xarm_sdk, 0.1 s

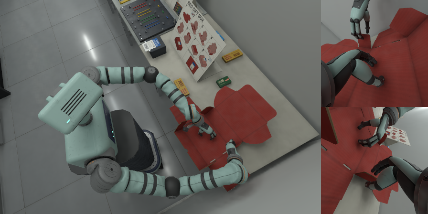R 653 -279 930, 53 0 -85, 6 100 3, 30, tips 12 18 105, 18 60 105, 4 60 105. L 558 -164 866, -4 -26 -96, -78 62 -13, 42, tips 13 -13 102, 18 -67 105, 3 -68 106. Base. Camera 350 -337 1859, 1 40 -92, 95 -29 -11
right.set_servo_cartesian([652.9, -278.5, 930.3, 177.7, 32.0, 175.4])
right.set_gripper_position(319)
right.move_thumb(12.5, 17.5, 104.7)
right.move_index(17.7, 60.3, 105.2)
right.move_middle(3.6, 60.4, 105.0)
left.set_servo_cartesian([558.0, -163.8, 866.5, -172.3, -13.2, -130.3])
left.set_gripper_position(444)
left.move_thumb(13.2, -13.0, 102.0)
left.move_index(18.0, -67.1, 105.5)
left.move_middle(3.0, -68.1, 105.5)
base.move(0.0, 0.0, 0.0)

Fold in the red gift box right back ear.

right.set_servo_cartesian([660.2, -275.1, 917.9, 178.0, 31.5, 177.3])
right.set_gripper_position(227)
right.move_thumb(12.5, 22.4, 104.7)
right.move_index(17.7, 55.4, 105.2)
right.move_middle(3.6, 55.5, 105.0)
left.set_servo_cartesian([557.0, -164.2, 856.2, -171.7, -13.2, -130.3])
left.set_gripper_position(582)
left.move_thumb(14.1, 0.0, 102.2)
left.move_index(18.0, -67.8, 105.5)
left.move_middle(3.2, -67.8, 105.2)
base.move(0.1, 0.1, 0.0)
